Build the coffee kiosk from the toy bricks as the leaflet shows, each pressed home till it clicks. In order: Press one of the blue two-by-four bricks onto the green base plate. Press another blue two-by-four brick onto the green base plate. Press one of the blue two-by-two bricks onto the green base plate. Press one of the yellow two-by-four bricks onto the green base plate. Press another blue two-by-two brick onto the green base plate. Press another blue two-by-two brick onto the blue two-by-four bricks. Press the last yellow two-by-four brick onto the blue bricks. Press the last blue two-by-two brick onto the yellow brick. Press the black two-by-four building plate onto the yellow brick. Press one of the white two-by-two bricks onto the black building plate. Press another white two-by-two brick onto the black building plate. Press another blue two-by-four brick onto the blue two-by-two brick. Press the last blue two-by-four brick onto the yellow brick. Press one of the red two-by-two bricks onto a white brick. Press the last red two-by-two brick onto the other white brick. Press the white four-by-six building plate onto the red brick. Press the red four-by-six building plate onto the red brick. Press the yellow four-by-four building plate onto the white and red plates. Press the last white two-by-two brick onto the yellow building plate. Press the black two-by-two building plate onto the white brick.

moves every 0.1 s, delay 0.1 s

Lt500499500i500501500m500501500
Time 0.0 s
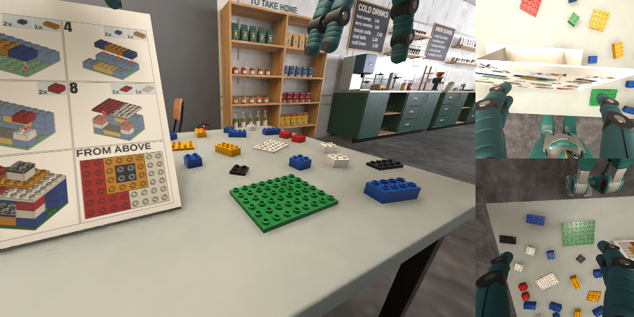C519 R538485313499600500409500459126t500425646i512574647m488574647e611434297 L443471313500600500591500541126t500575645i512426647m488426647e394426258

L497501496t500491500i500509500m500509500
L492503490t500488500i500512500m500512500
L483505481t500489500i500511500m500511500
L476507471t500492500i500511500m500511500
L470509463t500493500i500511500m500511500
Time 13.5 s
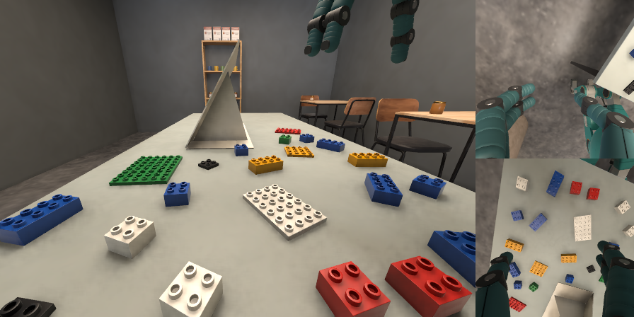C519 R538485313499600500409500459126t500425646i512574647m488574647e611434296 L385488242500600500591500541060t500539645i512462647m488462647e374446170

hold
hold
hold
R504505508500499500500t500503500i500497500m500497500
R508511517500498500500t500512500i500489500m500489500
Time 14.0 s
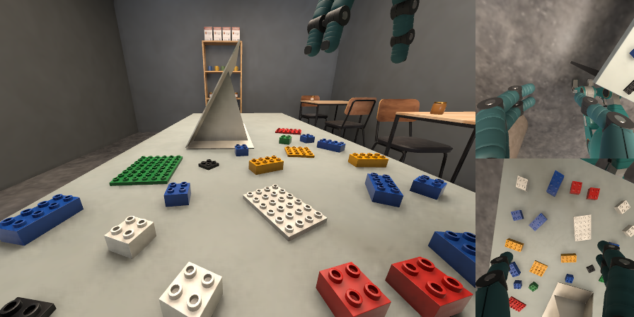C519 R538486314499600501409500459126t500425646i512574647m488574647e611434297 L385488242500600500591500541060t500539645i512462647m488462647e374446170

R513519528500496500500i500488500m500488500
R518525538500494500500t500510499i500489499m500489499
R521529545500493500500t500507499i500490499m500490499
R523531548501493500500t500506500i500489500m500489500
R523532549501493499500t500506500i500488500m500488500
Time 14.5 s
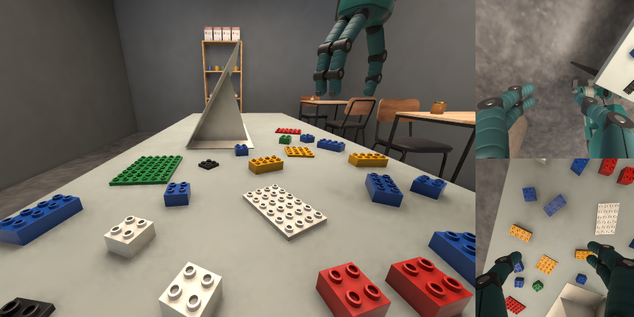C519 R548498333499600499413499450099t500440645i512557646m488557646e614445299 L385488242500600500591500541060t500539645i512462647m488462647e374446170

R524532549500493499500t500506500i500487500m500487500
R523530548501493499500t500507500i500488500m500488500
R522530547501494500500t500508500i500495500m500495500
R520529546501494500500t500509500i500495500m500495500
R519527543502494500500t500509500
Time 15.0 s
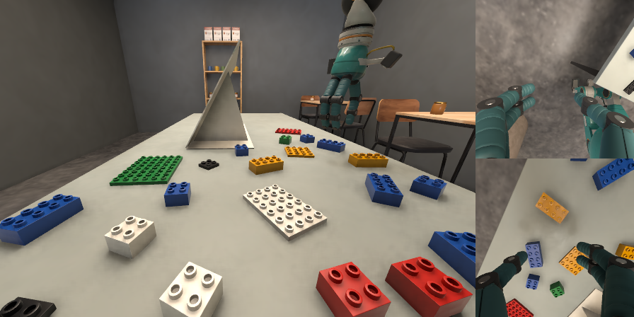C519 R561516359500600498420499440074t500450646i512542647m488542647e604432302 L385488242500600500591500541060t500539645i512462647m488462647e374446170

R514521533502496500500t500504500i500499500m500499500
R509514522t500503500i500494500m500494500
R504507512i500499500m500499500
Rt500505500i500496500m500496500
Rt500515498i500491499m500491499
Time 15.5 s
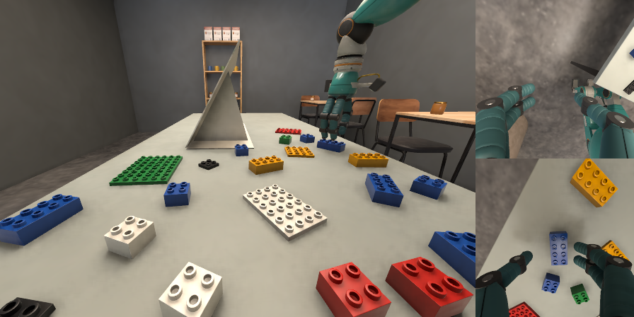C519 R567524372500600500423500436063t500457646i512537647m488537647e594433310 L385488242500600500591500541060t500539645i512462647m488462647e374446170

Rt500501500i500501500m500501500
R499501500t500501500i500498500m500498500
R497503499t500504501i500496501m500496501
R495505497t500505500i500495500m500495500
R496509497500499500500t500505500i500495500m500495500
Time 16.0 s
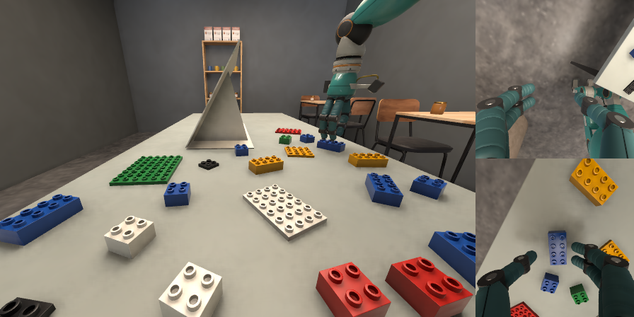C519 R566525371500600500423500436049t500465646i512532647m488532647e593433310 L385488242500600500591500541060t500539645i512462647m488462647e374446170

R498513499i500498500m500498500
R499512499t500508499i500494499m500494499
R500509500t500501500i500499500m500499500
Rt500501500
R500501500
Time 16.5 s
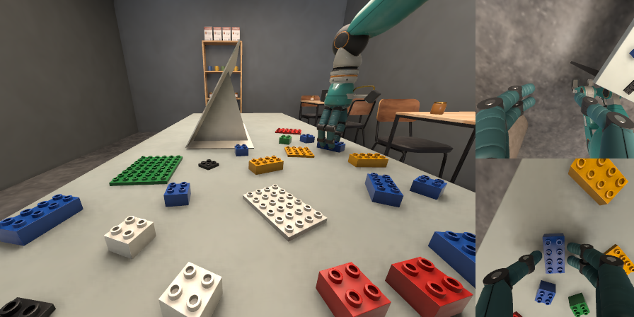C519 R565530371500600500423500436038t500471645i512527646m488527646e592434312 L385488242500600500591500541060t500539645i512462647m488462647e374446170

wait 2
Rt500502500i500498500m500498500
R501500501t500510500i500489500m500489500
Rt500502500i500498500m500498500
R500499500t500506499i500495499m500495499
R500494500t500501500i500499500m500499500
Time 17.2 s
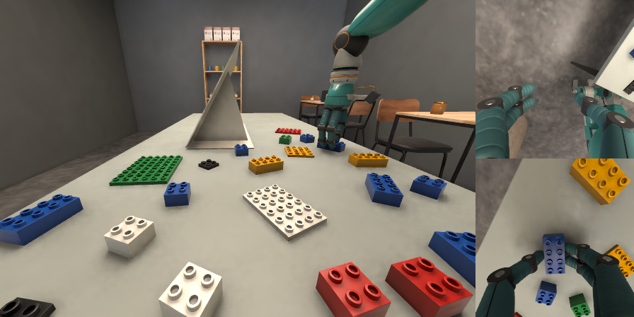C519 R565530371500600500423500436031t500475645i512523647m488523647e592434312 L385488242500600500591500541060t500539645i512462647m488462647e374446170

R500487500t500506499i500495499m500495499e501494497
R500480500t500508498i500493499m500493499
R499476500t500510497i500492498m500492498
R500480500i500492498m500492498
R501486500t500510497
